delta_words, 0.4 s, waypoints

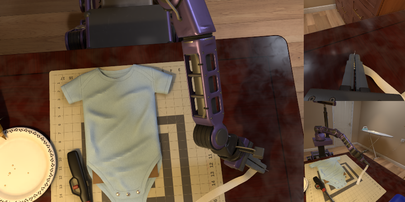R 314 971 20, 69 65 -31, -41 0 -91, 2. Camera 1736, 0 98 22, 100 0 0

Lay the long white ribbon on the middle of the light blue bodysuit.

R left 3 up 21 near 2 tipaway 0 close 2
